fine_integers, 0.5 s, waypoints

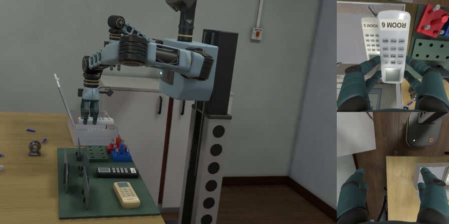R 272 -420 271, 0 0 -100, 0 100 0, 112, tips 19 -66 131, 19 66 131, -19 66 131, -19 -66 131. L 433 28 108, 1 2 -100, -5 100 2, 44, tips 19 30 131, 19 -30 131, -19 -30 131, -19 30 131. Base. Camera 617 1567 525, -31 -92 -23, -95 29 10
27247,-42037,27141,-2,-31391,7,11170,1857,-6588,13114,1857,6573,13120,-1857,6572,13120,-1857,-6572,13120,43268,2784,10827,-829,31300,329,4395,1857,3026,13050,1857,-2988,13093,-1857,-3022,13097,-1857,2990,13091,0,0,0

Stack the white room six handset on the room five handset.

27253,-41928,27217,4,-31406,3,11170,1857,-6583,13116,1857,6567,13123,-1857,6567,13123,-1857,-6567,13123,42955,-2980,9627,-683,31310,163,3020,1857,1354,12630,1857,-299,12227,-1857,-261,12226,-1857,270,12237,2,34,-2
